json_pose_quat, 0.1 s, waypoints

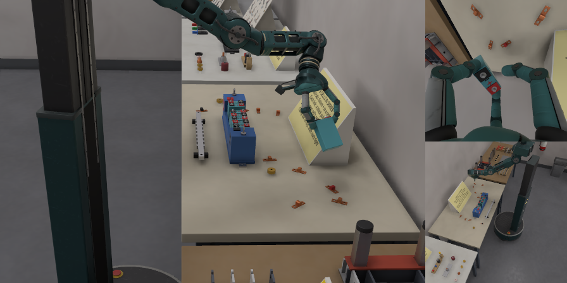R 609 87 208, 31 -33 -89, 50 85 -14, 50, tips 0 -39 153, 17 10 148, -35 20 153. Base. Camera 495 -1419 856, -12 89 -44, 99 15 3
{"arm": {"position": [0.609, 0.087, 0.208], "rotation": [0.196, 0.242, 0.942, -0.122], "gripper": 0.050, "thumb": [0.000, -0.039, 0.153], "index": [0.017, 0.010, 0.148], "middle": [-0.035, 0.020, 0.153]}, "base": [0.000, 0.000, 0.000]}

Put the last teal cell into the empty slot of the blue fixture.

{"arm": {"position": [0.546, 0.157, 0.213], "rotation": [0.055, -0.094, 0.973, -0.205], "gripper": 0.034, "thumb": [0.000, -0.023, 0.149], "index": [0.018, 0.010, 0.148], "middle": [-0.013, 0.013, 0.147]}}
